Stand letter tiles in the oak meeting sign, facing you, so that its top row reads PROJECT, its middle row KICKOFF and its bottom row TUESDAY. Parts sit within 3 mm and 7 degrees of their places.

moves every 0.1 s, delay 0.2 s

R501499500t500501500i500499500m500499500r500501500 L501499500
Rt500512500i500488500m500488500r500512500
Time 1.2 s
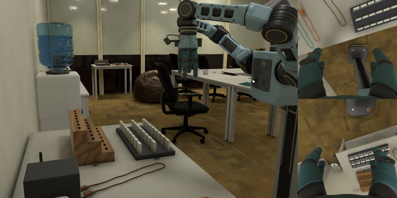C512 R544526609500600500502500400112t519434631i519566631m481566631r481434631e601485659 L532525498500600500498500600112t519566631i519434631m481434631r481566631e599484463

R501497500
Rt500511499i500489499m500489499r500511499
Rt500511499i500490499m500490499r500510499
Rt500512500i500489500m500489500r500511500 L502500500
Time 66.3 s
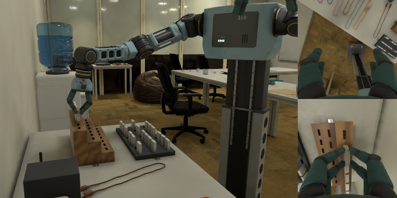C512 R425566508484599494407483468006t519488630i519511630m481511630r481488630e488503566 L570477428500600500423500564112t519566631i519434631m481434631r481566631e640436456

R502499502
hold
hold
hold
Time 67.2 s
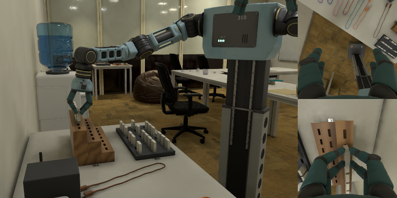C512 R425566508484599495407483468006t519488630i519511630m481511630r481488630e489503565 L570477428500600500423500564112t519566631i519434631m481434631r481566631e640436456

R501505501
R502507501t500512495m500480489r500521489
R502507501
R502505501
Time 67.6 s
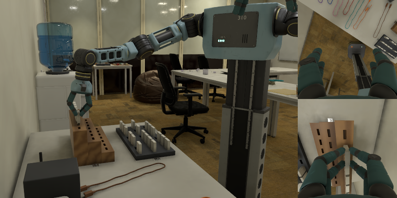C512 R425568508484599495407483468006t519488630i519511630m481511630r481488630e489503564 L570477428500600500423500564112t519566631i519434631m481434631r481566631e640436456

hold
hold
hold
R502499502t500509496i500485493m500485492r500516492
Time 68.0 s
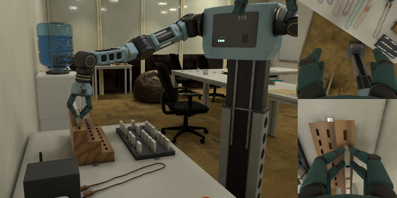C512 R425570508484599495407483468006t519488630i519511630m481511630r481488630e490504563 L570477428500600500423500564112t519566631i519434631m481434631r481566631e640436456

R503500502t500503499i500495498m500495498r500506498
R503499502t500499500i500501500m500501500r500499500
R503497502t500497500i500503500m500503500r500497500
R503491502t500497500i500503500m500503500r500497500
R503485502
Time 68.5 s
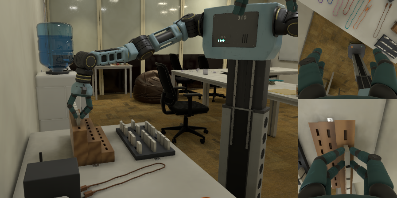C512 R425570508484599495407483468010t519487630i519513631m481513631r481487631e490504564 L570477428500600500423500564112t519566631i519434631m481434631r481566631e640436456

R505475502i500503500m500502500r500498500
R510467503t500499500i500503500m500503500r500498500
R518464507t500498500
R527466510
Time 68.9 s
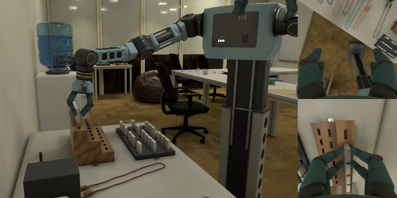C512 R426565509484599495407483468015t519484630i519516631m481515630r481484631e488504568 L570477428500600500423500564112t519566631i519434631m481434631r481566631e640436456

R529474511t500499501
R526482510e496500523
R517490507r500499500
hold
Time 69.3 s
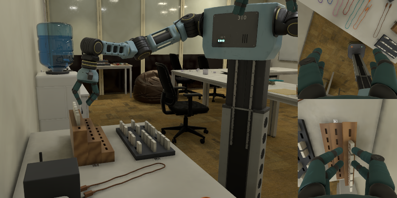C512 R433555511483598495407482468019t519482631i519517631m481517631r481483631e486505578 L570477428500600500423500564112t519566631i519434631m481434631r481566631e640436456

hold
hold
hold
hold
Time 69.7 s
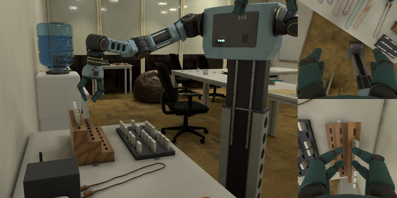C512 R436554512484599495407483468019t519482631i519517631m481517631r481482631e486504580 L570477428500600500423500564112t519566631i519434631m481434631r481566631e640436456

B503499500
B510498500
B516497500
B514497500
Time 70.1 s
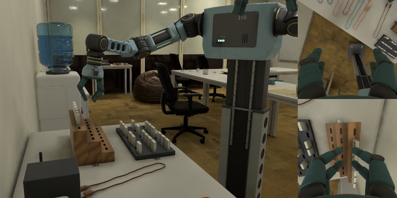C512 R435553511484599495407483468019t519482631i519517631m481517631r481482631e485504579 L569476427500600500423500564112t519566631i519434631m481434631r481566631e639436455

hold
hold
hold
hold
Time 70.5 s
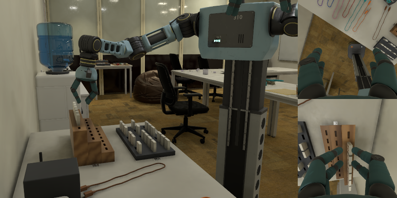C512 R431554508484599495407484468019t519482631i519517631m481517631r481482631e482504577 L564478424501600501423500564112t519566631i519434631m481434631r481566631e636436453

hold
hold
hold
hold
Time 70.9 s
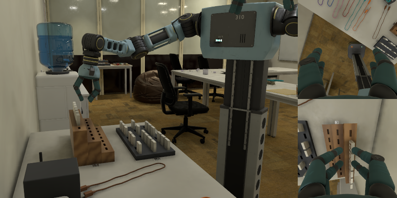C512 R433553509484599495407483468019t519482631i519517631m481517631r481482631e482504577 L566477425500600500423500564112t519566631i519434631m481434631r481566631e636436453

hold
hold
hold
hold
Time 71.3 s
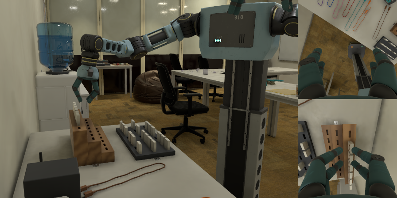C512 R432553509484599495407483468019t519482631i519517631m481517631r481482631e482504577 L566477425500600500423500564112t519566631i519434631m481434631r481566631e636436453

hold
R500500501
R498500505500500502500
R494502514500501505500
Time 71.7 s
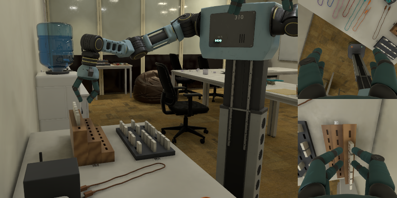C512 R432554509484599495407483468019t519482631i519517631m481517631r481482631e482504577 L566477425500600500423500564112t519566631i519434631m481434631r481566631e636436453

R487505524500502508500e498497522
R482508536500503512500e497493535
R479511547500502514500e498488547
R481513559500501516500e500483558
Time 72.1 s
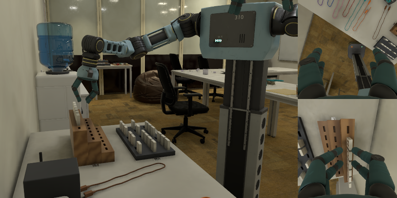C512 R427556517474597496408474470019t519482631i519517631m481517631r481482631e481504583 L566477425500600500423500564112t519566631i519434631m481434631r481566631e636436453

R488515568500499516500e504475566
R499516575500497515500e509466570
R514518580501494511500e514454569
R530519583501493506500
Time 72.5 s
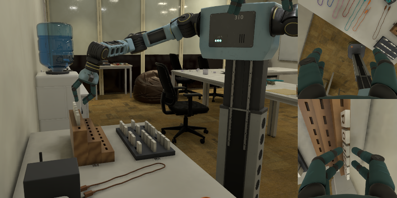C512 R423560535459591495414460469019t519482631i519517631m481517631r481482631e482497604 L566477425500600500423500564112t519566631i519434631m481434631r481566631e636436453

R546518585501493500500
R560515584501495495500
R571509581501496491500
R578503574500499488500e532427522
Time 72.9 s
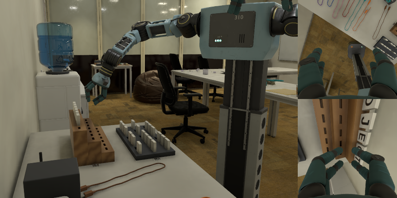C512 R437566565456590493418457462019t519482631i519517631m481517631r481482631e489477624 L566477425500600500423500564112t519566631i519434631m481434631r481566631e636436453

R580497566500501486500e531431511
R577493555499504485500e528437501
R569490543499505486500e524446495
R557490532499505488500e520457492
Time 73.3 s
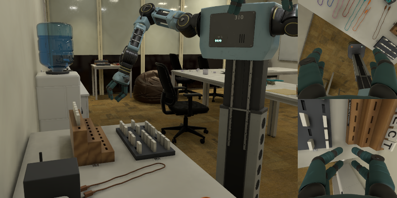C512 R462566586469595492412468463019t519482631i519517631m481517631r481482631e500454630 L566477425500600500423500564112t519566631i519434631m481434631r481566631e636436453

R543491522499504491500e514469491
R527494513500503494500e508481493
hold
hold
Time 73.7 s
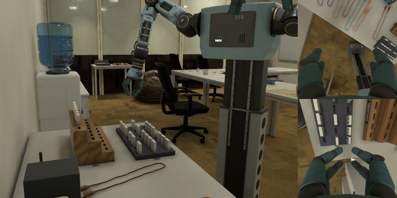C512 R475563593478597492408476468019t519482631i519517631m481517631r481482631e506442628 L566477425500600500423500564112t519566631i519434631m481434631r481566631e636436453

hold
hold
hold
hold
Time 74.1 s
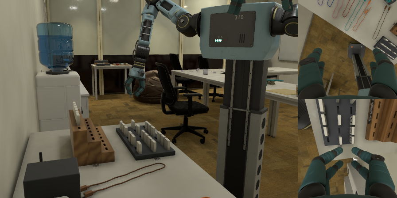C512 R476563593479597493408477468019t519482631i519517631m481517631r481482631e506442627 L566477425500600500423500564112t519566631i519434631m481434631r481566631e636436453

hold
hold
R501500499
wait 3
R501509500
